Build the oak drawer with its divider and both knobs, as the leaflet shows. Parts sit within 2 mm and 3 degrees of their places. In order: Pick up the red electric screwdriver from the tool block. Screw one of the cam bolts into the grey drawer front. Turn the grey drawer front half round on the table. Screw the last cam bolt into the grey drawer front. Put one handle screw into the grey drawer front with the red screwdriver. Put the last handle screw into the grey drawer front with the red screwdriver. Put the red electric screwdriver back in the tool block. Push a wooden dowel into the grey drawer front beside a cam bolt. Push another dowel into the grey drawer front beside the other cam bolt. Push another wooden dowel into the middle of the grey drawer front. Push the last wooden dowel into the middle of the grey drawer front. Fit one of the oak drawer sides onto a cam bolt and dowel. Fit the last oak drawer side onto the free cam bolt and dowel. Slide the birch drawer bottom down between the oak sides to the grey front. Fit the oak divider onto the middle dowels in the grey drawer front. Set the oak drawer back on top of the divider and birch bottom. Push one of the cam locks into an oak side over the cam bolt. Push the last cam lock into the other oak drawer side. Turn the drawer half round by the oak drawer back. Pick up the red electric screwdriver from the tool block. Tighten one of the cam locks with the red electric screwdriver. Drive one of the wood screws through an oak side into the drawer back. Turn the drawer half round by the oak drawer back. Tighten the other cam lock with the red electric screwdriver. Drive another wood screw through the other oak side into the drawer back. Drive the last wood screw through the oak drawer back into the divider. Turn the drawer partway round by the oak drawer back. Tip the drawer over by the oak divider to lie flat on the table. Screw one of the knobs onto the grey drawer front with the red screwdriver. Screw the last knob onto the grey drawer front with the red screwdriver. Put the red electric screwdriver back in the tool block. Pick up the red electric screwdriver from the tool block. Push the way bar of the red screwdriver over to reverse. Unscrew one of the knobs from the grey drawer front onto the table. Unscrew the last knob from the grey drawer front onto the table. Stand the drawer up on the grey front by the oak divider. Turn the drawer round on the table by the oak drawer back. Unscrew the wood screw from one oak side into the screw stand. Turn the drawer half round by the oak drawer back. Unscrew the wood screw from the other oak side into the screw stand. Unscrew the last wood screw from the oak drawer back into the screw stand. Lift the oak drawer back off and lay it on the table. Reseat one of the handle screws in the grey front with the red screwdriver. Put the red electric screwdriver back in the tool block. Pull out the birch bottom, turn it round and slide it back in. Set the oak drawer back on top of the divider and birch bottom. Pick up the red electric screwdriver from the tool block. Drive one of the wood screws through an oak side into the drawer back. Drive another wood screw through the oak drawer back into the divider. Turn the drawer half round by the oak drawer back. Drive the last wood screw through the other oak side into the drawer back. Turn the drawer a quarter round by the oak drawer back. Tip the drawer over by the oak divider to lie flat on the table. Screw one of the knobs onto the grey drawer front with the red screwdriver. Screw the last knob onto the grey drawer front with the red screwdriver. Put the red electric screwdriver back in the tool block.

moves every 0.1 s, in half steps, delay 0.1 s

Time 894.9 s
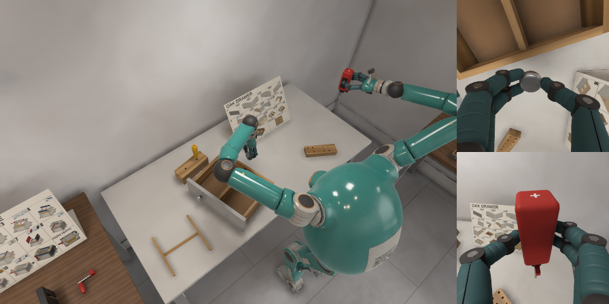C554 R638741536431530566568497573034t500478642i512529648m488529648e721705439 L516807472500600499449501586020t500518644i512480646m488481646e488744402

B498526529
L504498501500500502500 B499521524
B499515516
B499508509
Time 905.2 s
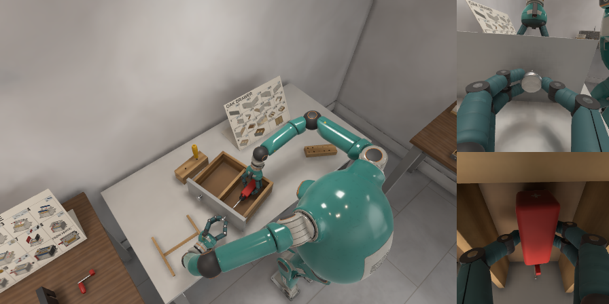C554 R520835439480595476579501439034t500478642i512530648m488530648e594761487 L484835393561501579579500439020t500519644i512481646m488482646e477769323

hold
hold
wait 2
L499502498
hold
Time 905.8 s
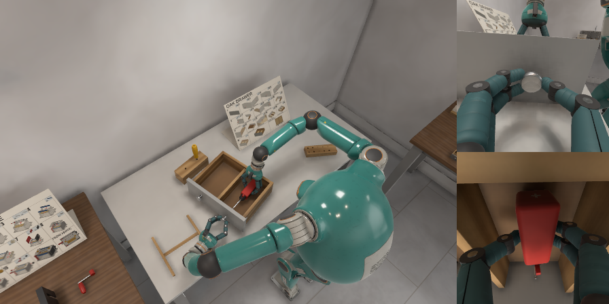C554 R520835439480595476579501439034t500478642i512530648m488530648e594761487 L485835393561501579579500439020t500519644i512481646m488482646e477769323

hold
hold
L503498505
L506498508
L504498507
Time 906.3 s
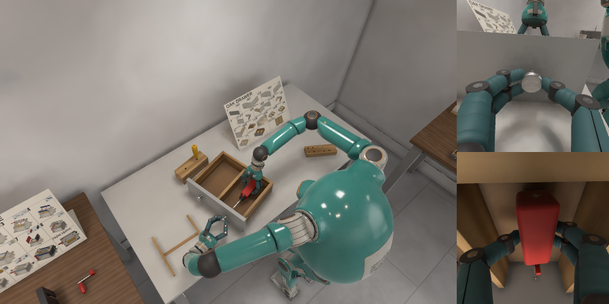C554 R520835439480595476579501439034t500478642i512530648m488530648e594761487 L485835393561501579579500439020t500519644i512481646m488482646e477769323

Rt500539477m500460482
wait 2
L502500500
L503500503
L503500505
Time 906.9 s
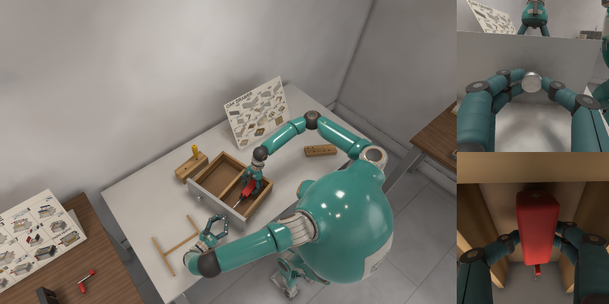C554 R520835439480595476579501439034t500478642i512530648m488530648e594761487 L486835394561501579579500439020t500519644i512481646m488482646e477769323

L505500505
L507500506
L505500505
L498500500
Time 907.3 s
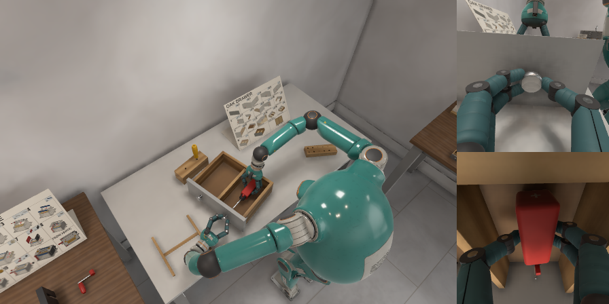C554 R520835439481595476579501439034t500478642i512530648m488530648e594761488 L486835395561501579579500439020t500519644i512481645m488482646e477769323

hold
hold
hold
hold
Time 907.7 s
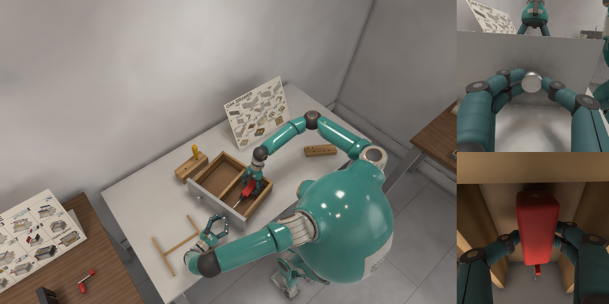C554 R520835439480595476579501439034t500478642i512530648m488530648e594761487 L486835395561501579579500439020t500519644i512481645m488482646e477769323

hold
L502498500
L503498503
hold
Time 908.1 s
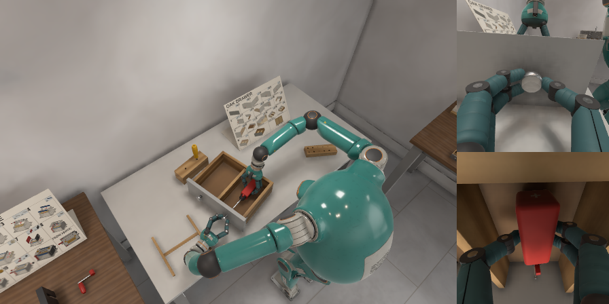C554 R520835439480595476579501439034t500478642i512530648m488530648e594761487 L486835395561501579579500439020t500519644i512481645m488482645e477769323

L503500505
hold
hold
hold
hold
